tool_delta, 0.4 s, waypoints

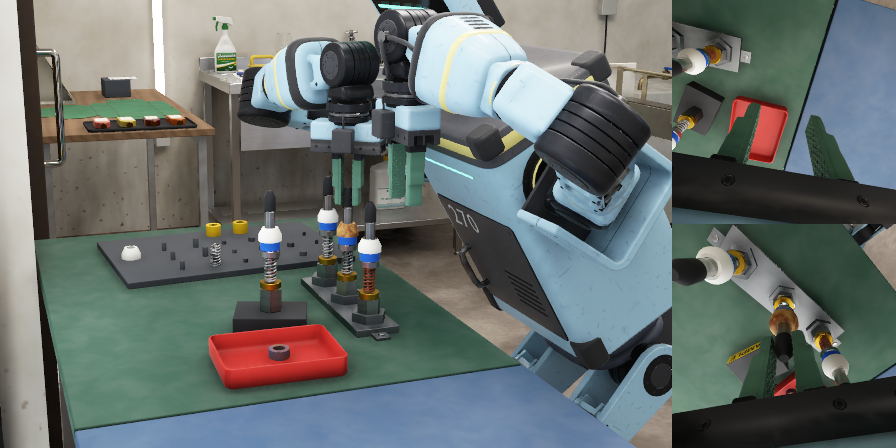R 22 347 1485, 0 100 0, 97 0 -26, 17. L 96 289 1268, 0 100 -1, 34 -1 -94, 46. Base. Camera 531, 0 25 97, 100 -1 0

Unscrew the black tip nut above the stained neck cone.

R501500502499501442483 L500500500 B500500500
